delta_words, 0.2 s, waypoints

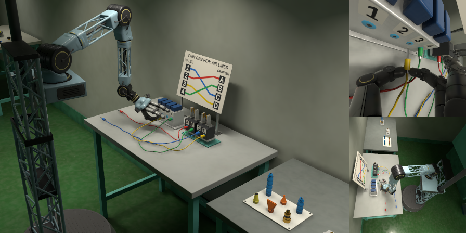R -110 1052 2301, 73 67 -11, 51 -64 -57, 8, tips 0 -18 159, 30 95 176, 0 13 161, -30 95 176. Base. Camera 1116, 0 41 91, 100 0 0

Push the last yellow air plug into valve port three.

R right 5 away 1 tipnear 1 cw 2 close 8t500511493i500499500m500483490r500499501 B500500500
